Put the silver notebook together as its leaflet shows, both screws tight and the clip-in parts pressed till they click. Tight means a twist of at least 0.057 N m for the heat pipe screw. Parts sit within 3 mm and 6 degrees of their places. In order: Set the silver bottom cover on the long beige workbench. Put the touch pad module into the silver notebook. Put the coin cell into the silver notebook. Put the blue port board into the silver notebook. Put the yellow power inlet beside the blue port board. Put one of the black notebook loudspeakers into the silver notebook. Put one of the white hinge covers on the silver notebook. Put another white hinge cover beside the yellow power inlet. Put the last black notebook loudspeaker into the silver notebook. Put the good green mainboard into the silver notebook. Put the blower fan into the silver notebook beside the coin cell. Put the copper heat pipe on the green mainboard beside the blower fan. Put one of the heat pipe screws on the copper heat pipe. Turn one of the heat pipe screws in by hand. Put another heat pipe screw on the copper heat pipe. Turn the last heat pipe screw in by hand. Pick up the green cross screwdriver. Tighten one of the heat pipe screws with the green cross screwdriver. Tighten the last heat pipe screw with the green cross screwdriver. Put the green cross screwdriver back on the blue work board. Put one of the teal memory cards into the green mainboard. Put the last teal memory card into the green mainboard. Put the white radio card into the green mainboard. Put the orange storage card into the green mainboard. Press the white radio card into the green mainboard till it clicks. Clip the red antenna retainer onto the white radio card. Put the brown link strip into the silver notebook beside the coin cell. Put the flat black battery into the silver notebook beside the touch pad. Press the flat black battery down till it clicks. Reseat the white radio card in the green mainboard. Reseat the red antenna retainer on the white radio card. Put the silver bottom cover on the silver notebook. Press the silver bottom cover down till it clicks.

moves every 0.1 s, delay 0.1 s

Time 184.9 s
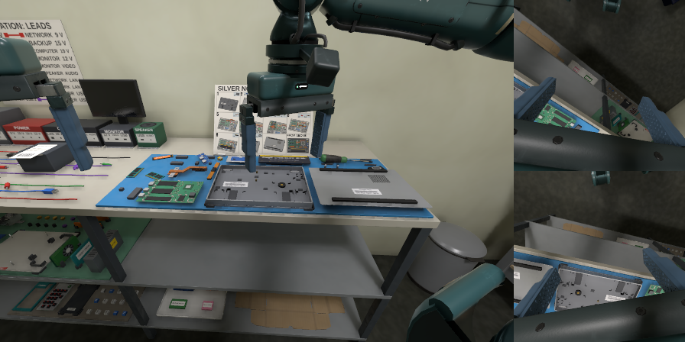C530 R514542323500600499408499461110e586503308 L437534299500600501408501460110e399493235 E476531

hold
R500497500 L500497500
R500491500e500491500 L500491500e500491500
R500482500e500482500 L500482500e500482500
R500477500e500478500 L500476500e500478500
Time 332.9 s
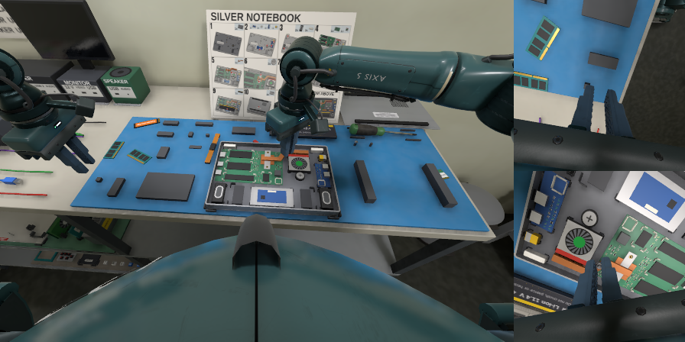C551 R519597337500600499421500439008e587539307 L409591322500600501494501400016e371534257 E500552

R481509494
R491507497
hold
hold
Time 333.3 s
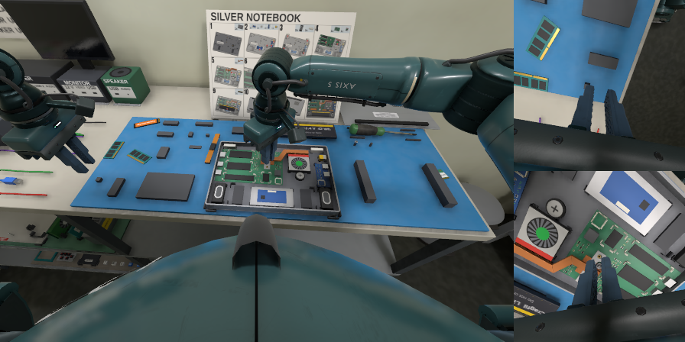C551 R509600334500600499427499432008e580541309 L409591322500600501494501400016e371534257 E500552

hold
R500505500
R501510500
R501510500
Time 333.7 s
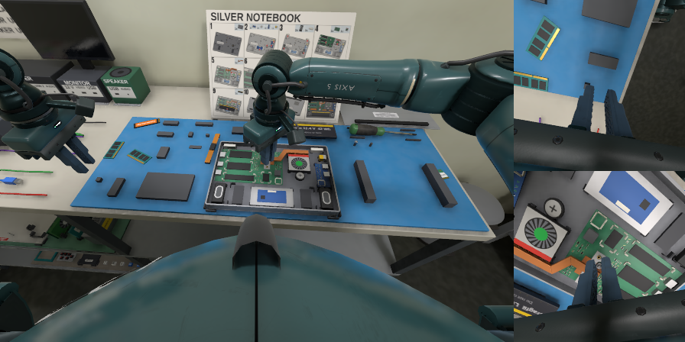C551 R510601334500600499427499432008e580542309 L409591322500600501494501400016e371534257 E500552

R500508500
R500506500
R500505500
R500504500
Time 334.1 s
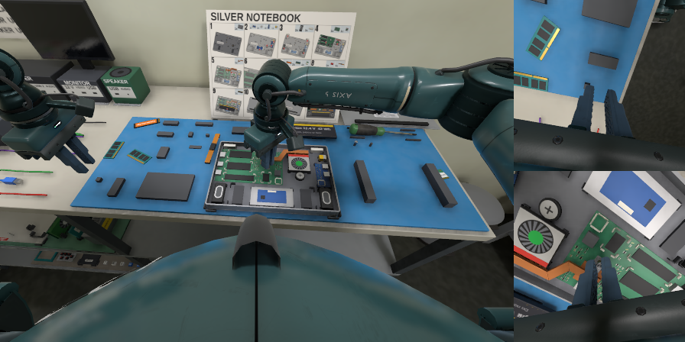C551 R510605335500600499427499432008e580543309 L409591322500600501494501400016e371534257 E500552

R500504500
hold
R500501500
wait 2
R500501500500524499500
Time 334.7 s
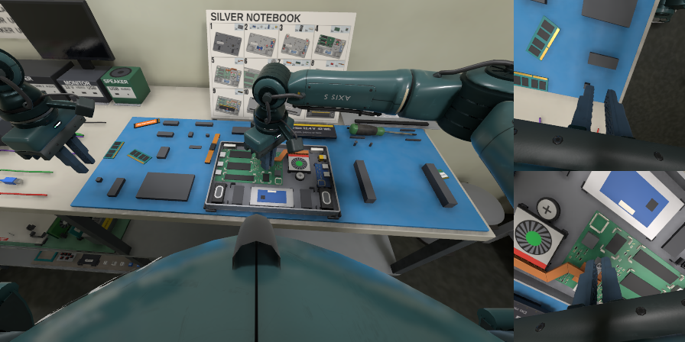C551 R510606335500600499427499432007e580544309 L409591322500600501494501400016e371534257 E500552

R500501500500549499500
R500501500500559500500e500500500
R500501500500560500500
R500501500500559500500
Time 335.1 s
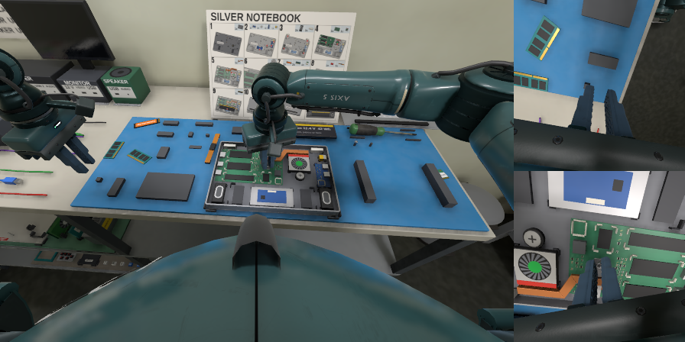C551 R510606335500600499400500496007e579544309 L409591322500600501494501400016e371534257 E500552

R500501500500558500500
R500501500500559500500
R500501500500559500500e501498500
R500501500500559500500
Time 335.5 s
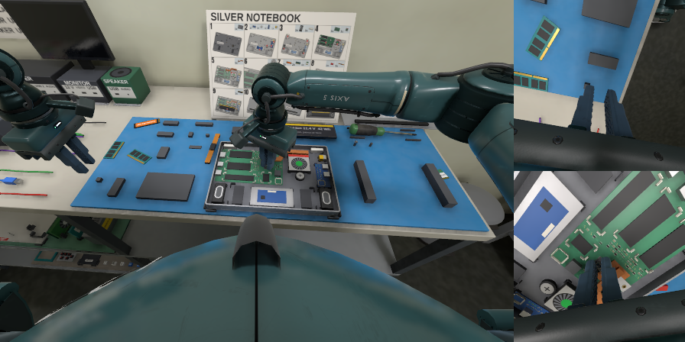C551 R510606335500600499426501567007e580545309 L409591322500600501494501400016e371534257 E500552

R500501500500558500500
R500501500500558500500
R500501500500559500500
R500501500500559500500
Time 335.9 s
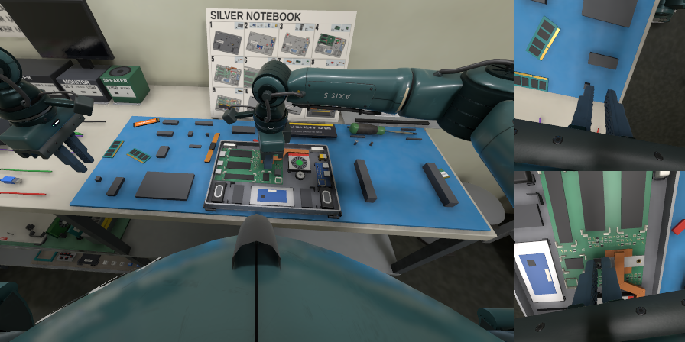C551 R510605335500600499516501599007e580544309 L409590322500600501494501400016e371534257 E500552

R500501500500559500500
R500501500499559500500
R500501500499559500500
R500501500500559499500
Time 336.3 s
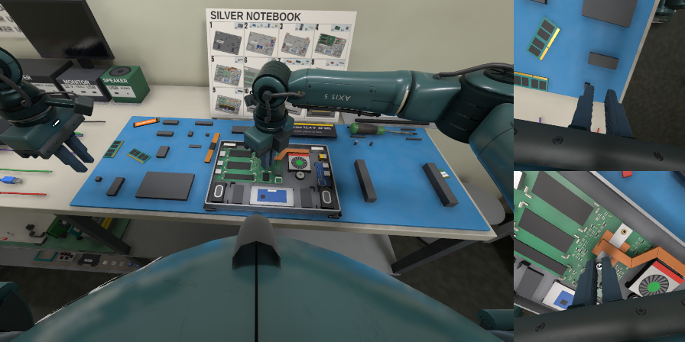C551 R510605335500600499587501549007e580546309 L409590322500600501494501400016e371534257 E500552

R500501500500559499500e500498500
R500501500500559500500
R500501500500559500500
R500501500500559500500
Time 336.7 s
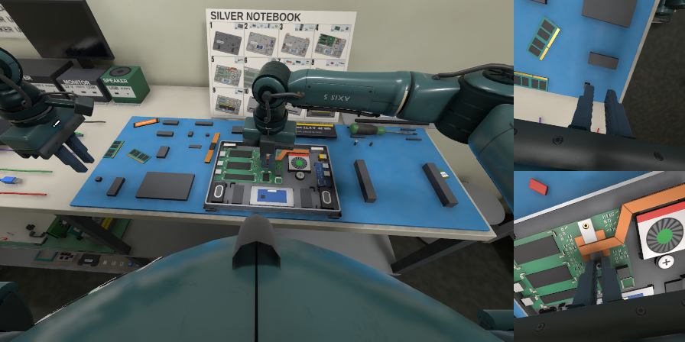C551 R510605335500600499593500463007e580546309 L409590322500600501494501400016e371534257 E500552

R500501500500559500500
R500501500500559500500
R500501500499555500500
R500501500499534500500
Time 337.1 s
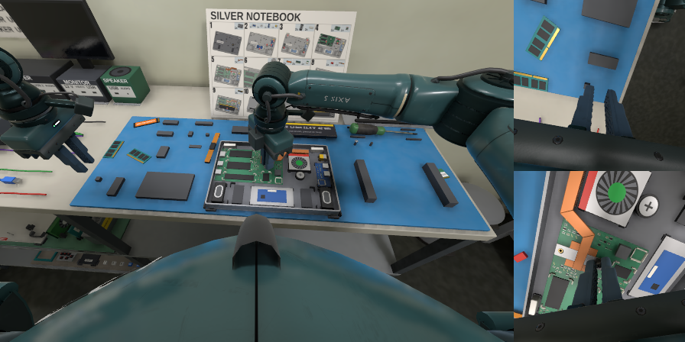C551 R510605335500600499530499405007e580547309 L409590322500600501494501400016e371534257 E500552

R500501500500512500500
R500501500500502500500
hold
R500501500500495500510
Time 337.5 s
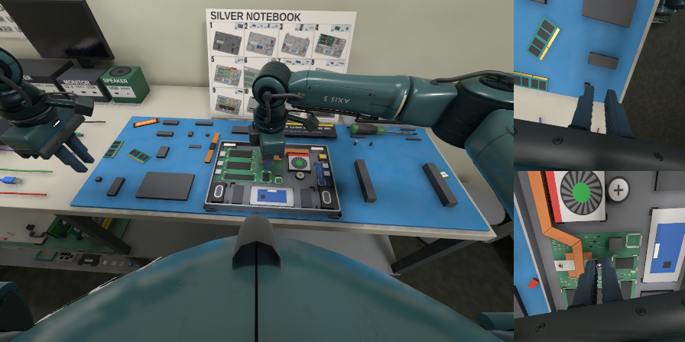C551 R510605335500600499510499400007e580547309 L409590322500600501494501400016e371534257 E500552

R500501500500474500505
R499500500500453500500
R499499500500443500500
R500499500500441500500
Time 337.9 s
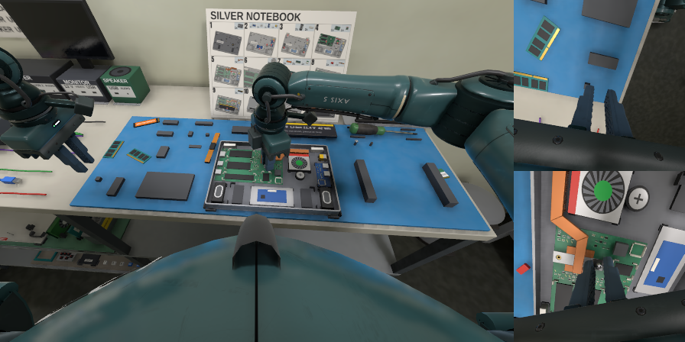C551 R510606335500600499545499411012e580547309 L409590322500600501494501400016e371534257 E500552

R500500500500440500500
R500500500500441501500
R500500500500441501500
R501500500500441500500
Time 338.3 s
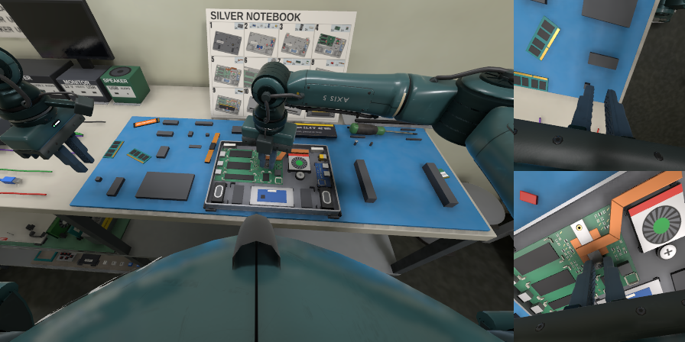C551 R510605335500600499600500490012e580546309 L409590322500600501494501400016e371534257 E500552

R500500500500441500500
R500500500500441500500
R500500500500441501500
R500500500500440501500
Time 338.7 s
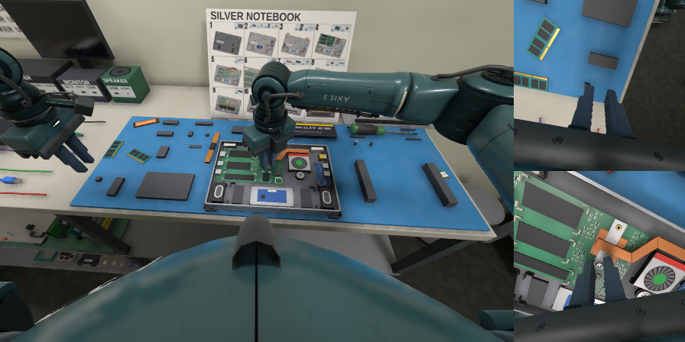C551 R510606335500600498577501563012e580546309 L409590322500600501494501400016e371534257 E500552

R500500500500441500500
R500500500500441500500
R500500500500441501500
R500500500500441501500
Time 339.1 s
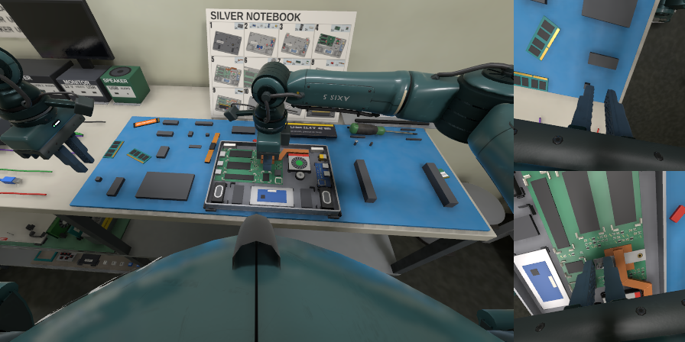C551 R510606334500600498498502600012e580545309 L409590322500600501494501400016e371534257 E500552

R500500500500441500500
R500500500500441500500
R500500500500441500500
R500500500500441500500
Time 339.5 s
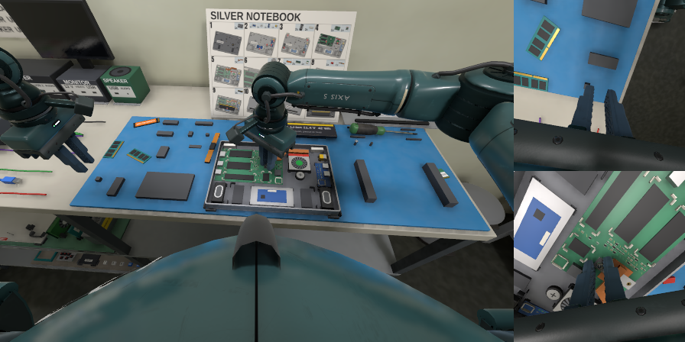C551 R510605335500600499415501552012e580544309 L409590322500600501494501400016e371534257 E500552

R500500500500441500500
R500500500500441501500
R500500500500441501500
R500500500500445500487
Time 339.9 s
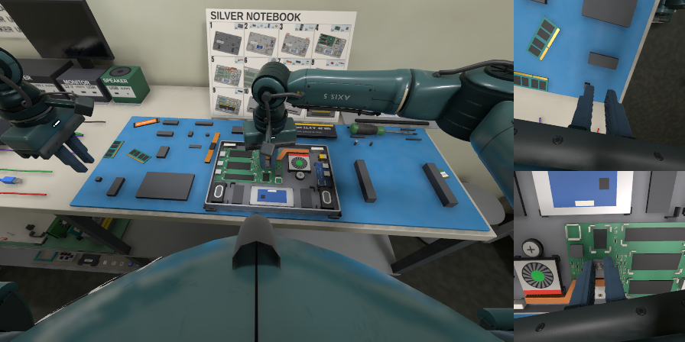C551 R510605334500600499406499466012e580544309 L409590322500600501494501400016e371534257 E500552

R500500500500466500500
R500500500500487500500
hold
R500500500500505500500
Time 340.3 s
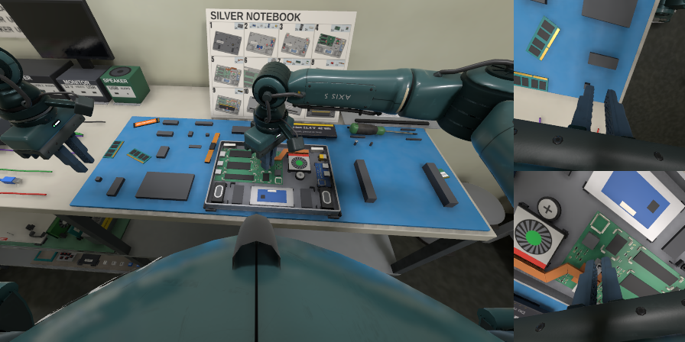C551 R510605334500600499428499430008e580544309 L409590322500600501494501400016e371534257 E500552

R500500500500526500500e500498500
R500500500500547500500
R500500500500557499500
R500500500500559499500
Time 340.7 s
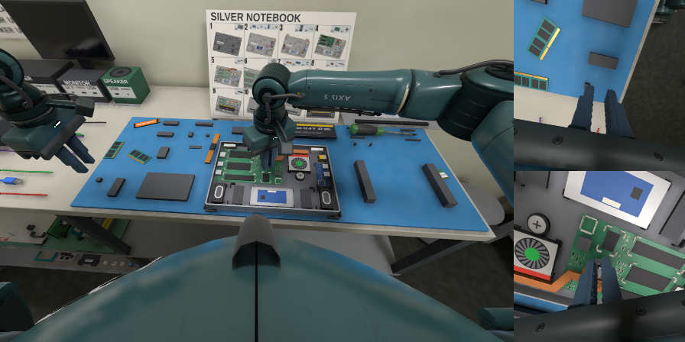C551 R510606334500600499408499461007e580544309 L409591322500600501494501400016e371534257 E500551

R500500500500559500500
R500500500500559500500e501498500
R500500500500558500500
R500500500500558500500
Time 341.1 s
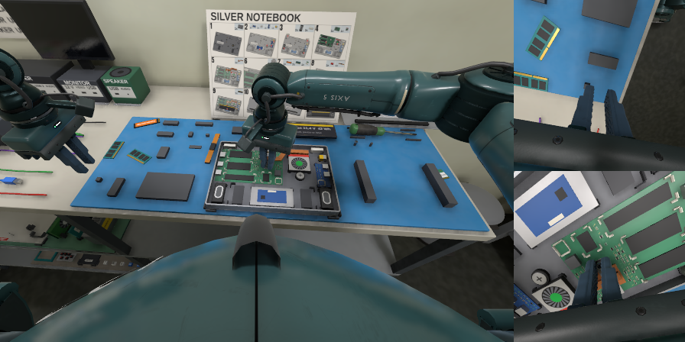C551 R510605334500600499412501548007e579544309 L409590322500600501494501400016e371534257 E500551

R500500500500559500500
R500500500500557499500
R501500500500542499500
R501500500500527500500
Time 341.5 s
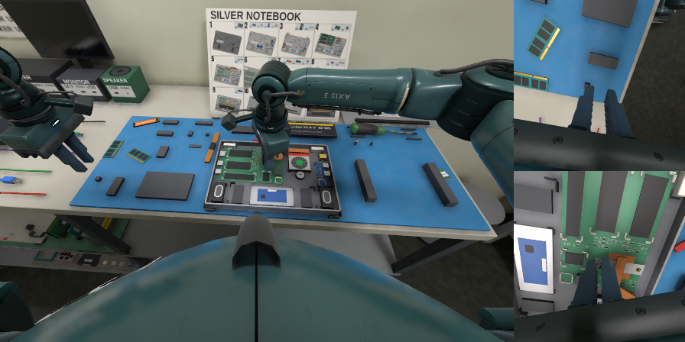C551 R510605335500600499488501599007e579544309 L409590322500600501494501400016e371534257 E500552

R500500500500521500500
R500500500500520500500
R500500500500520500500
R501500500500522500500
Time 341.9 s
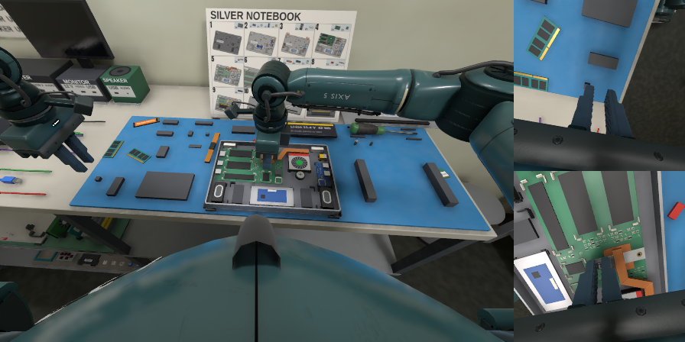C551 R510605335500600499521501598007e580545309 L409590322500600501494501400016e371534257 E500552

R501500500500536500500
R500500500500551499500
R500500500500558499500
R500500499500559500500e500499500
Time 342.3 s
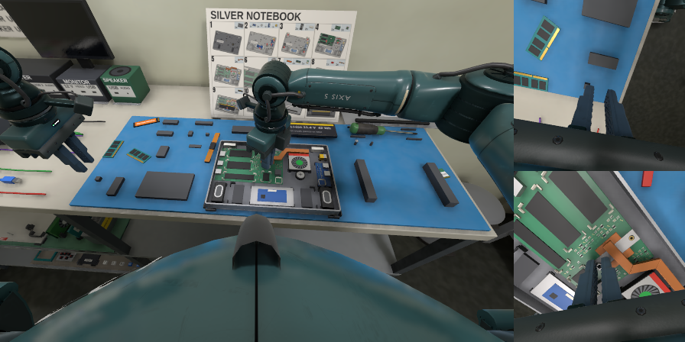C551 R510605335500600499566501575007e580545309 L409590322500600501494501400016e371534257 E500552

R500500499500559500500
R500500499499558500500
R500500499499559500500
R500500499500557500500
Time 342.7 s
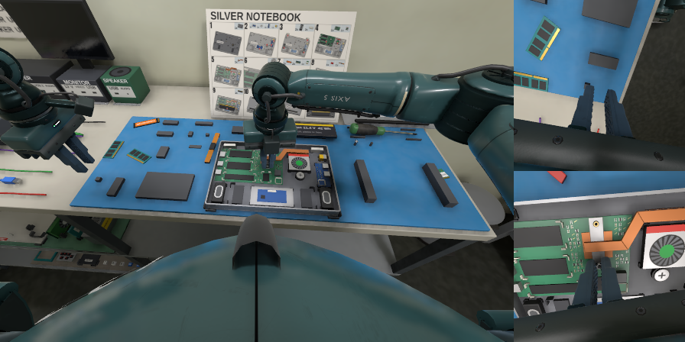C551 R510606335500600499600500496007e580546309 L409590322500600501494501400016e371534257 E500552

R500500499500542499500
R500500499499528500500
R499500499499521500500
R499500499500519500500
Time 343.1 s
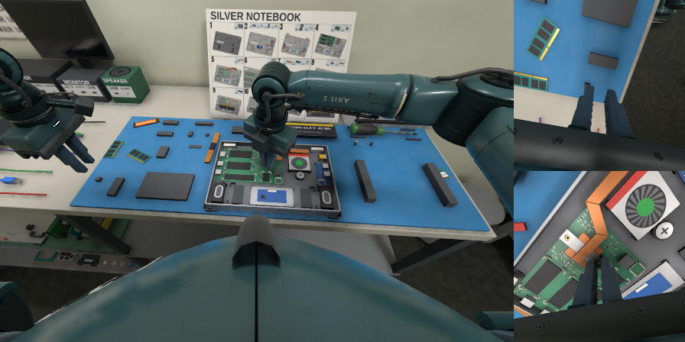C551 R510606335500600499574499433007e580547308 L409590322500600501494501400016e371534257 E500552

R499500499500519500500
R499500499500522500500
R499500499500536500500e500499500
R499500500500546500500
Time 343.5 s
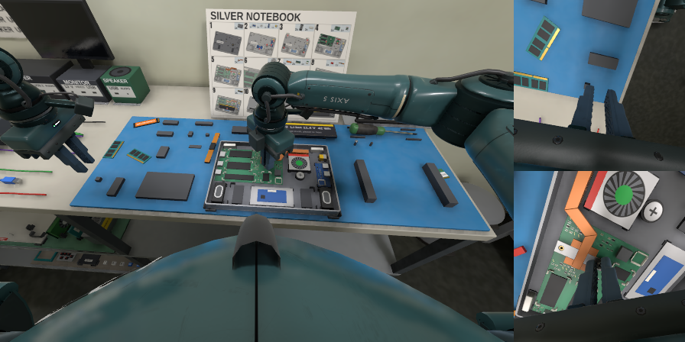C551 R510606335500600499553499415007e580547308 L409590322500600501494501400016e371534257 E500552

R499500500499533500500
hold
R499500500500502501500
hold
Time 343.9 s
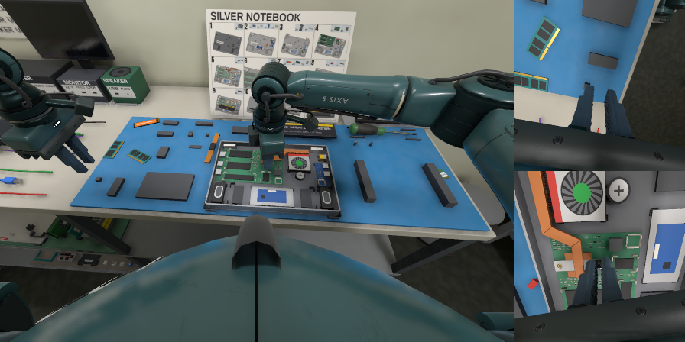C551 R510606335501600498510498401007e580547309 L409590322500600501494501400016e371534257 E500552

hold
R499500500500474500510
R499500500500449500505
R499500500500442501500
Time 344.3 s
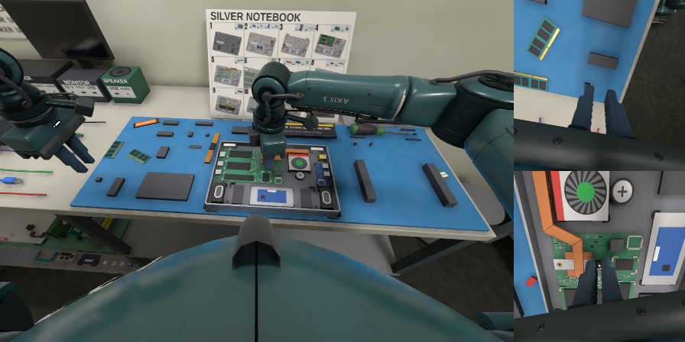C551 R510606335500600499525499403008e580547309 L409590322500600501494501400016e371534257 E500552

R500500500500442501500
R501500500500441500500
R501500500500440500500
R500500500500440500500
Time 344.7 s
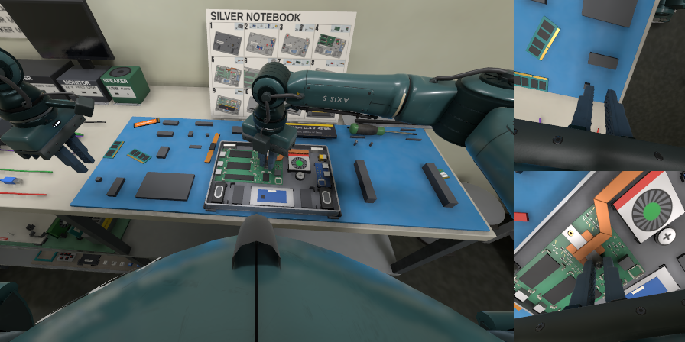C551 R510606334500600498595499468012e579546309 L409590322500600501494501400016e371534257 E500552

R500500500500441501500
R500500500500441501500
R501500500500441500500
R500500500500441500500
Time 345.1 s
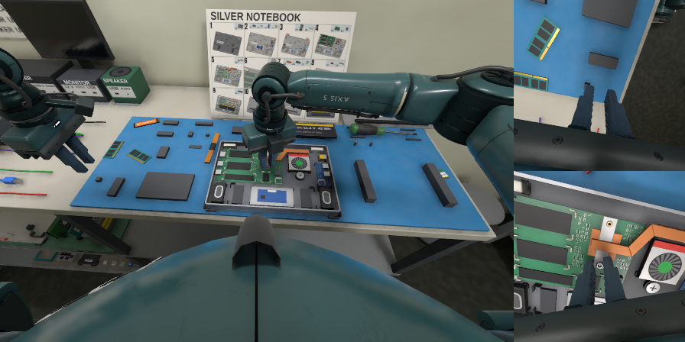C551 R510606334500600498584501555012e580546309 L409590322500600501494501400016e371534257 E500552

R500500500500442501500
R500500500500441501500
R500500500500441500500
R500500500500441500500
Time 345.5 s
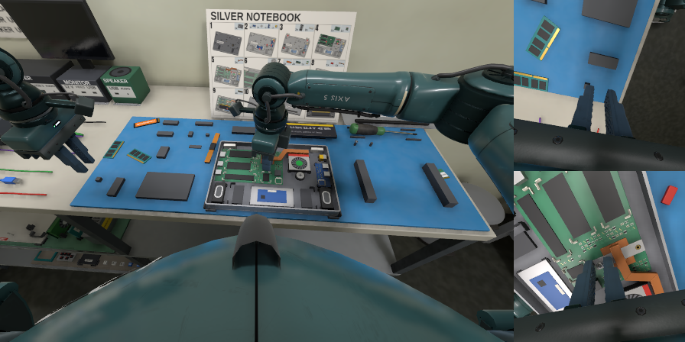C551 R510606334500600498520502598012e580545309 L409590322500600501494501400016e371534257 E500552

R500500500500444501500
R500500500500458501500
R500500500500472500500
R500500500500479500500
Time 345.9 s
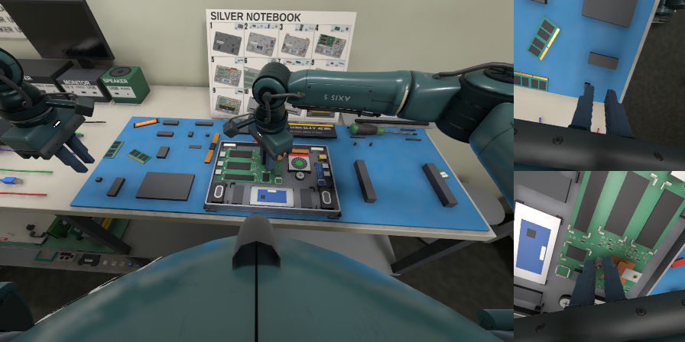C551 R510606334500600499445501584012e580545309 L409590322500600501494501400016e371534257 E500552

R500500500500481500500
R500500500500481500500
R500500500500478500500
R500500500500464500500
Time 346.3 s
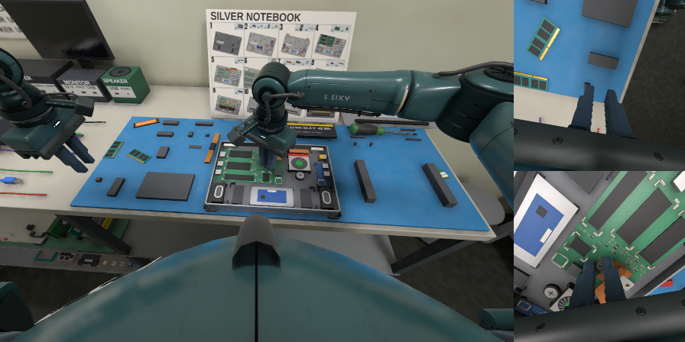C551 R510606334500600499420501559012e580545309 L409590322500600501494501400016e371534257 E500552

R500500500500449500500
R500500500500442500500
R500500500500441500500
R500500500500441500500
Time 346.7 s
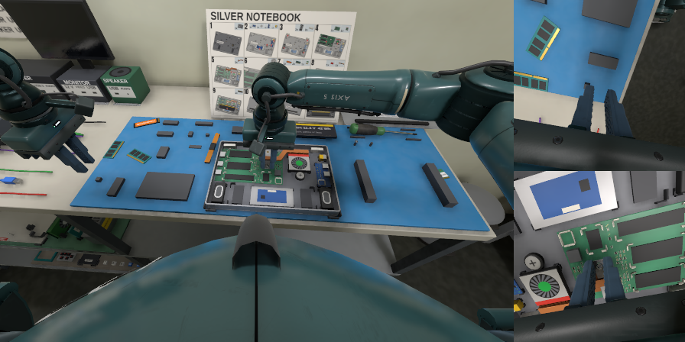C551 R510606334500600499401500487012e580544309 L409590322500600501494501400016e371534257 E500552

R500500500500446500488
R500500500500465500500
hold
hold
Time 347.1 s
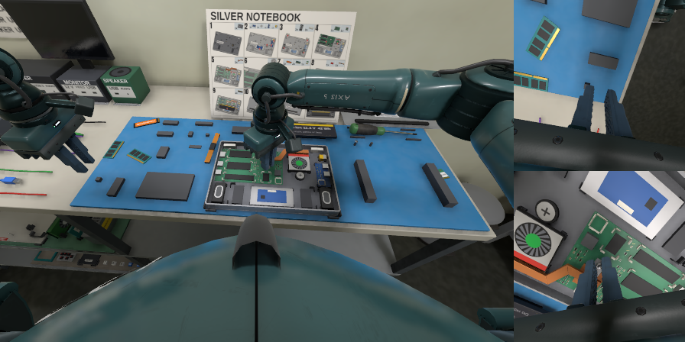C551 R510606334500600499428500431007e579544309 L409590322500600501494501400016e371534257 E500552

R500500500500504500500
R500500500500525500500
R500500500500547500500e500499500
R500500500500557500500
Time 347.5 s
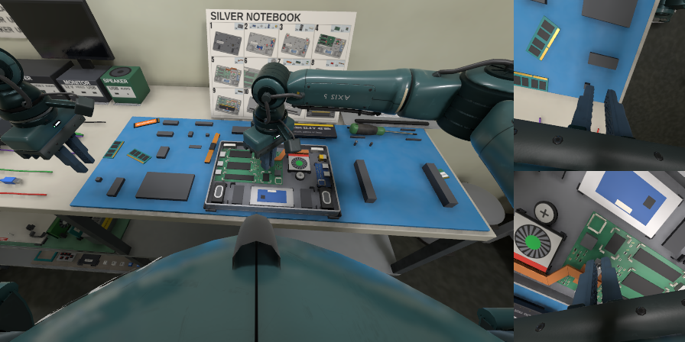C551 R510606334500600499413500451007e579544309 L409590322500600501494501400016e371534257 E500552

R500500500500559500500
R500500500500559500500
R500500500500560500500
R500500500500559500500e501497500
